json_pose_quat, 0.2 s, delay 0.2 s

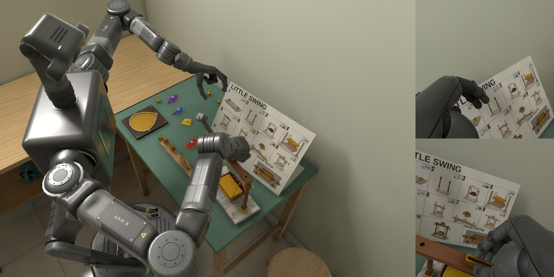R 454 -64 295, -9 25 -97, 94 35 0, 5, tips 15 35 124, 24 54 126, 6 56 125, -10 43 56, -22 42 51. L 440 207 331, 29 -50 -82, -95 -23 -19, 63, tips 15 -7 125, 23 -86 126, 7 -85 125, -10 -40 66, -21 -39 60. Base. Camera 297 -648 1110, 9 63 -77, 99 -13 0
{"right": {"position": [0.454, -0.064, 0.295], "rotation": [0.109, -0.564, -0.815, -0.075], "gripper": 0.005, "thumb": [0.015, 0.035, 0.124], "index": [0.024, 0.054, 0.126], "middle": [0.006, 0.056, 0.125], "ring": [-0.010, 0.043, 0.056], "little": [-0.022, 0.042, 0.051]}, "left": {"position": [0.440, 0.207, 0.331], "rotation": [0.104, 0.731, -0.612, 0.282], "gripper": 0.063, "thumb": [0.015, -0.007, 0.125], "index": [0.023, -0.086, 0.126], "middle": [0.007, -0.085, 0.125], "ring": [-0.010, -0.040, 0.066], "little": [-0.021, -0.039, 0.060]}, "base": [0.000, 0.000, 0.000]}

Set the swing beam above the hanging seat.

{"right": {"position": [0.473, -0.058, 0.281], "rotation": [0.107, -0.570, -0.811, -0.076], "gripper": 0.000, "thumb": [0.019, 0.048, 0.120], "index": [0.022, 0.045, 0.123], "middle": [0.006, 0.051, 0.122]}, "left": {"thumb": [0.015, -0.008, 0.125]}}
